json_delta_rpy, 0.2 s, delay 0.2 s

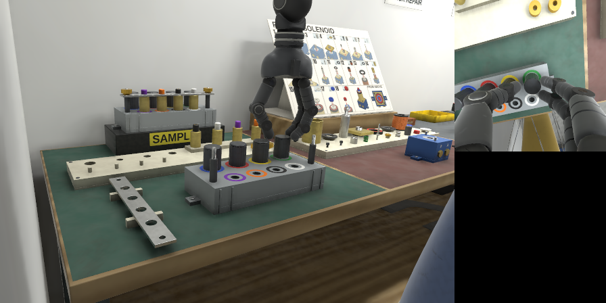R 595 -93 113, 0 0 -100, -30 -95 0, 34, tips 0 -29 177, 15 28 178, -15 28 178. Base. Camera 55 386 268, 81 -51 -28, -52 -85 4

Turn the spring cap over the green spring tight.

{"arm": {"position": {"x": -0.8, "y": -0.6, "z": 0.1}, "rotation": {"roll": 0.0, "pitch": 0.0, "yaw": 21.0}, "grip": 0.22}}
